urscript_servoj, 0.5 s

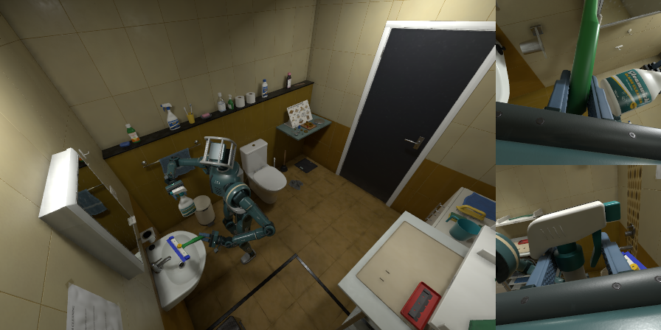R joints 89 45 -74 117 -23 23 -60, 377 45 470, -5 100 3, 100 5 3, 54. L joints -27 43 -10 118 3 32 95, 380 188 166, 72 -63 29, -47 -14 87, 23. Torso joints 506. Base. Camera 408 961 1374, -39 -64 -66, -82 57 -7
servoj([1.5481, 0.7867, -1.2921, 2.0463, -0.4029, 0.4094, -1.0427]) # right
rq_move(129) # right
servoj([-0.4713, 0.7432, -0.1747, 2.0546, 0.0504, 0.5508, 1.6598]) # left
rq_move(201) # left
set_torso([0.506])
set_base([0.000, 0.000, 0.0000])

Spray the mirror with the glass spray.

servoj([1.6479, 0.8743, -1.2087, 2.0222, -0.3266, 0.5752, -0.9381]) # right
rq_move(94) # right
servoj([-0.3358, 0.9140, -0.1118, 2.1295, 0.1270, 0.5038, 1.7812]) # left
rq_move(253) # left
